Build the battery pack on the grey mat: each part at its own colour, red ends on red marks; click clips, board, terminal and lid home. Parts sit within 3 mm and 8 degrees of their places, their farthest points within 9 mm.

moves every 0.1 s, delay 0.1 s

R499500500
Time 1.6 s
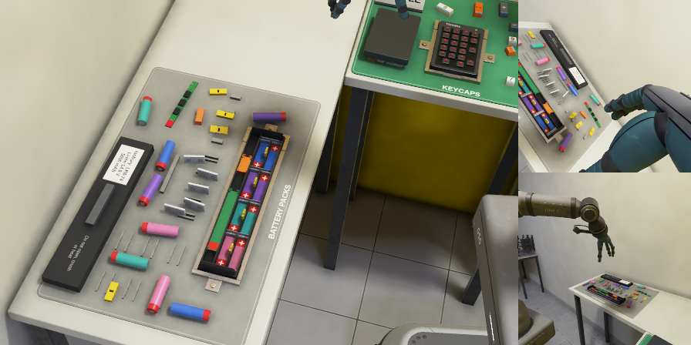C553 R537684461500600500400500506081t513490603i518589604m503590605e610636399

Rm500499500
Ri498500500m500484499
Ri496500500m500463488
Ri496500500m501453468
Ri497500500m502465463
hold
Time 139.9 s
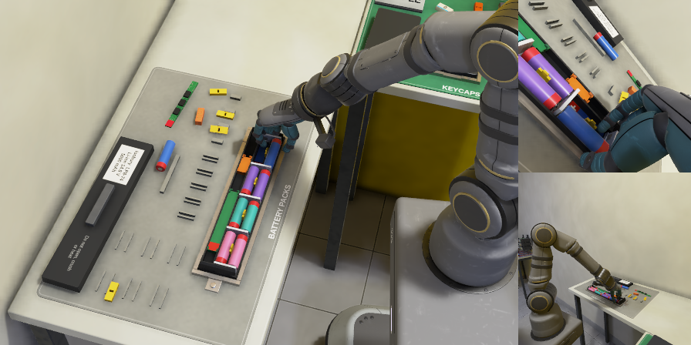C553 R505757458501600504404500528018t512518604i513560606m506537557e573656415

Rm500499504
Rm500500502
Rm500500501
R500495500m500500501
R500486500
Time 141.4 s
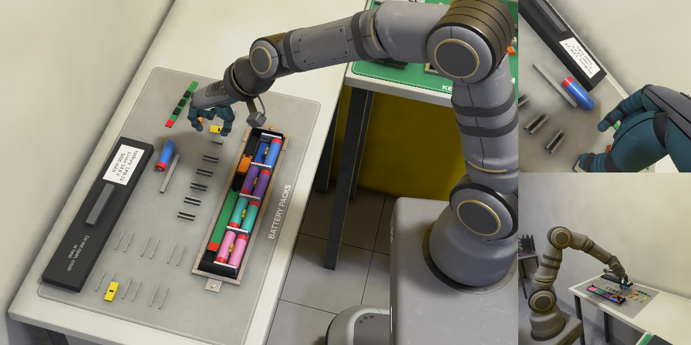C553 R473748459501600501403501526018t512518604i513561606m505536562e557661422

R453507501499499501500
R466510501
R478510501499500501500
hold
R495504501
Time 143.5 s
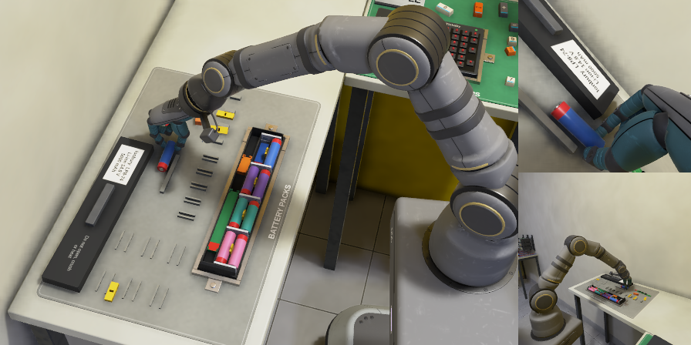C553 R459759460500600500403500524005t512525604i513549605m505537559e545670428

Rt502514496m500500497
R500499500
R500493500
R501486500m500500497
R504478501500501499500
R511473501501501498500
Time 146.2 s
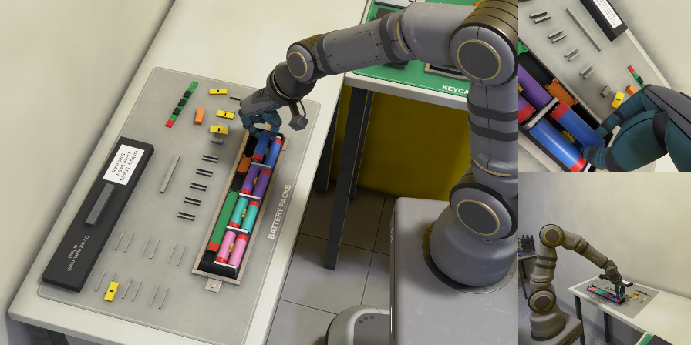C553 R500755461520598502407519530006t513526604i513549605m506538552e566657418

R499504498
hold
R500502498
hold
R500502499
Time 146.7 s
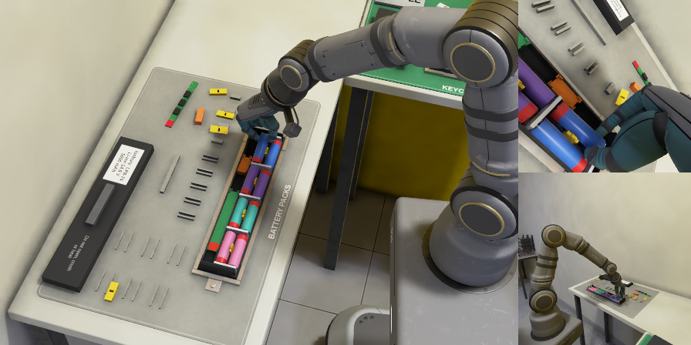C553 R500756461523597506407520532005t512526604i513550605m506538552e565657417

hold
hold
R500501499t502507498i501493498
R500500499t499500500i500499500
Rt500499500i500501500
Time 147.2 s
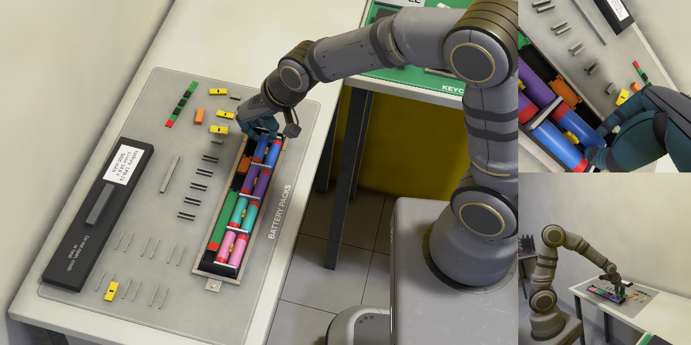C553 R500756461523597506407520532006t512526604i513550605m506538552e565657417

R500499500499500501500t500498500i500501500
R501496500498499508500t501497500i500501499
R503492499497498516500t501496500i500502499
R507490498497497521500t501496500
R512491497498498521500t500498500i500502500
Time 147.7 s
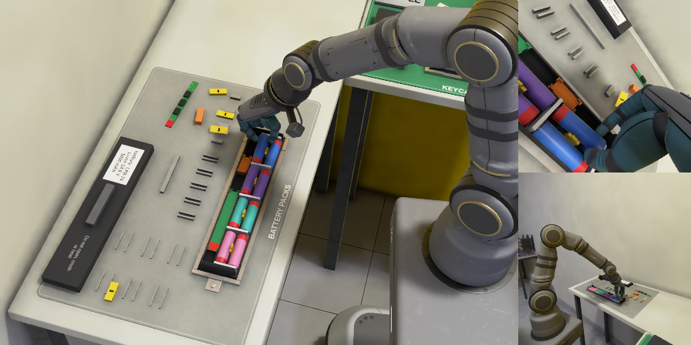C553 R500755460514599503405512530011t512523604i513554605m505538552e569656417

R513493498499498519500t500501500i500502500m500500501
R510496499500499513500
hold
hold
Rm500499503
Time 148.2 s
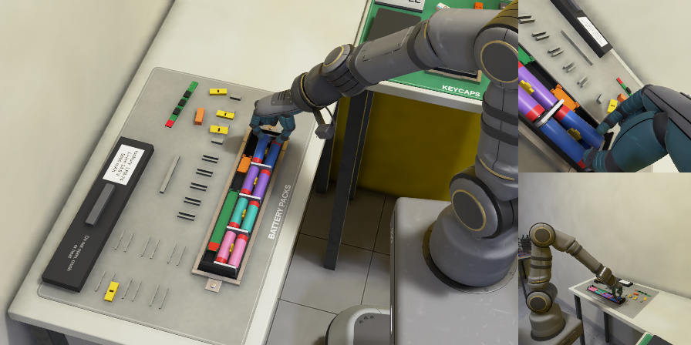C553 R503753459494600502404494528012t512523604i513556605m505538553e574655414

Rm500500505
Rt501499500m500500505
hold
Rm500500502
Rm500500502
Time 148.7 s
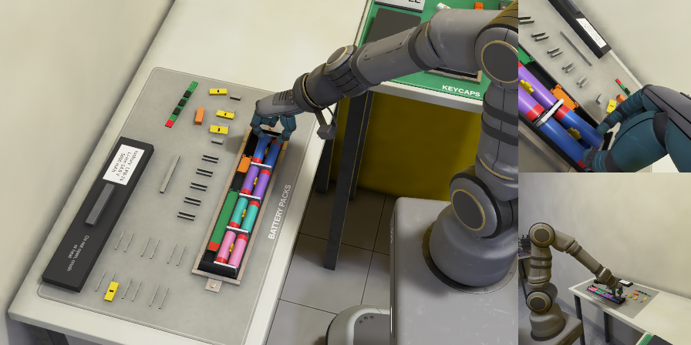C553 R503753459494600502404493528012t513522604i513556605m506537560e574655414

R499500501
Rm500500502
hold
R499500500t500500501
Rm500500501
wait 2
R500503500t500502500
R500505500
R500508500t500506498i500496499
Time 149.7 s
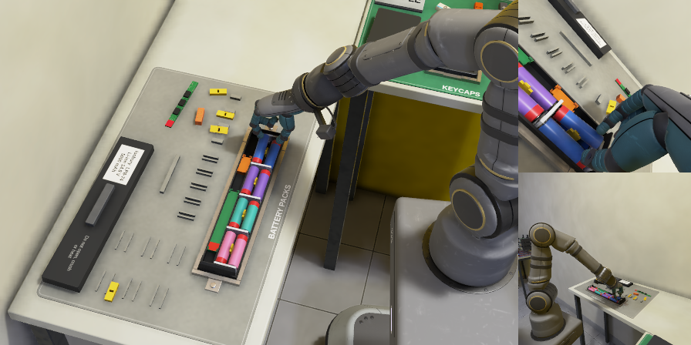C553 R503753459494600502404493528011t513523605i513556605m506537562e574655414

R500509500t501508498i501494499m500500498
R500509500m500500497
R501508500t500503499
Rm500500498
Rt500502500
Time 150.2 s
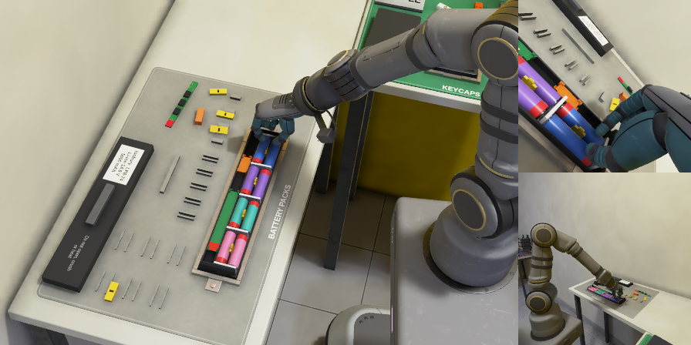C553 R503755459493600502404493528004t513529603i513554605m506537559e573656416

Rm500500499
hold
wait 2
Rm500500499
hold
hold
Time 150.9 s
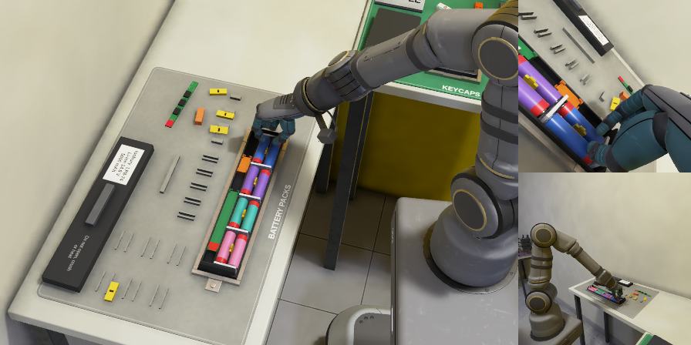C553 R503755459493600502404493528003t513531602i513555605m506537557e573656416

hold
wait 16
R498495501
R495484501t500497501i500498499m500500501
R485479504504499498500t500489502i500505500m500499503
R474477507509497496500t500484502i499512501m500499504
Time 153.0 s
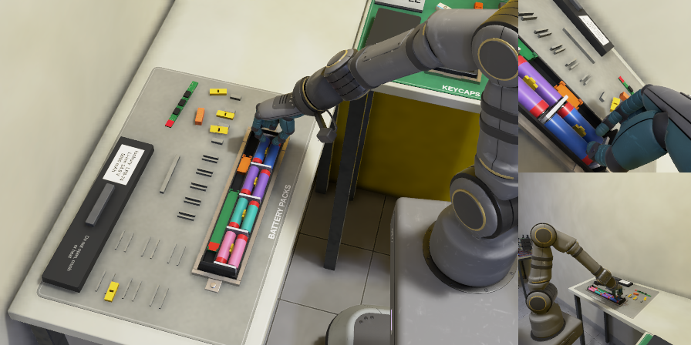C553 R502753459494600502404494528003t513529603i513553604m506537557e574655414

R460485511512496493500t500485501i500512501
R450491514514496493500i500507500m499500503
R447498515516496493500i500503500
R451504513516496494500
R462510509515496495500
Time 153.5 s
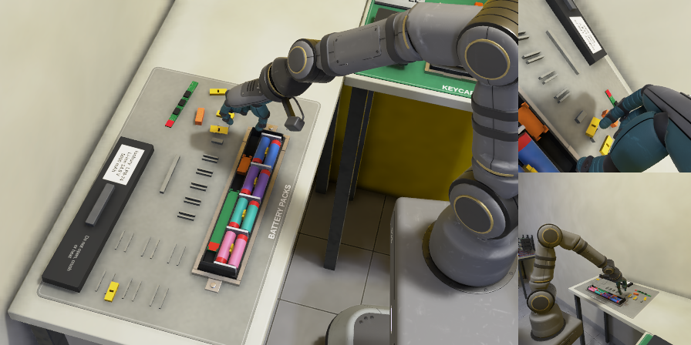C553 R488748464503598517403499522025t513513604i513565605m505536562e565658418

R474513506512496495500
R486510503509497497500
hold
hold
hold
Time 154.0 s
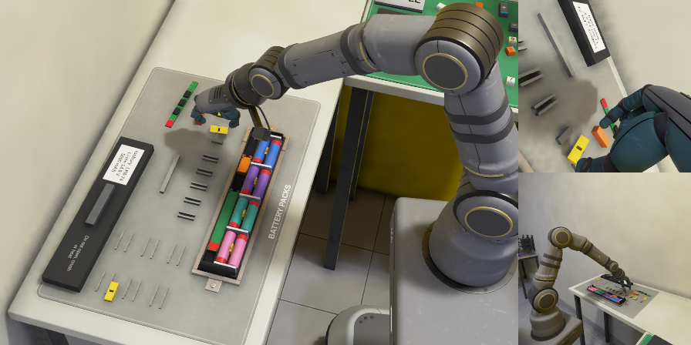C553 R479752467506595530402501518026t513513604i513566605m505536563e556660417

hold
hold
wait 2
R501512503502500500500
R502521506505499500500
R502524506
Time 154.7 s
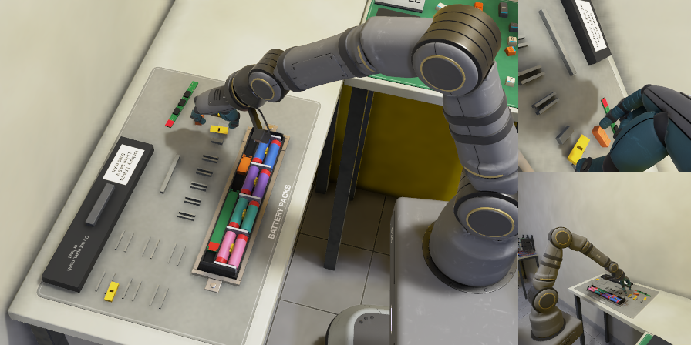C553 R480754468506594532402500518026t513513604i513566605m505536563e555661417

R501519506
hold
hold
R500502501
hold
